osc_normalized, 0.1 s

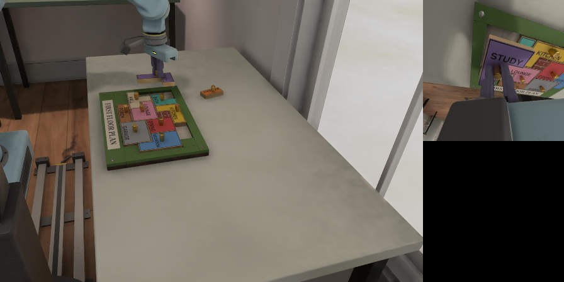R 346 -459 97, -1 -1 -100, -88 -47 1, 12. Base. Camera -656 -313 537, 78 -26 -57, -29 -96 4

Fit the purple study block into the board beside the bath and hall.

[0.006, -0.002, -0.067, 0.000, 0.002, 0.011, 1.00, 0.000, 0.000, 0.000]
